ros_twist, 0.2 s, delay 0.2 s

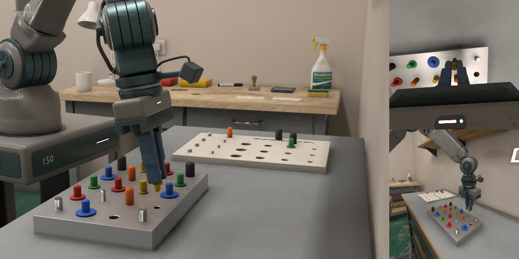R 562 -251 84, 18 2 -98, 15 -99 1, 10. Camera 941 -878 315, -44 87 -22, 89 45 0

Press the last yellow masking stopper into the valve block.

twist: {linear: {x: -0.004, y: 0.002, z: -0.087}, angular: {x: 0.00, y: 0.00, z: 0.00}}
gripper: {position: 0.000}
